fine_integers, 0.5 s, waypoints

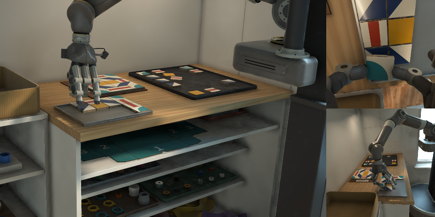R 549 480 51, -8 11 -99, -98 16 10, 41, tips 0 -35 158, 30 95 176, 0 30 160, -30 95 176. Base. Camera -820 1243 498, 73 -61 -30, -63 -78 4
54874,48027,5117,-20142,23874,2154,4100,0,-3456,15834,3034,9490,17580,0,2974,16027,-3034,9505,17585,0,0,0

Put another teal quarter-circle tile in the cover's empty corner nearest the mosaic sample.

54981,52530,3301,-21709,22477,2379,2601,0,-2658,15520,3034,9474,17585,0,1789,15596,-3034,9488,17591,0,1,0
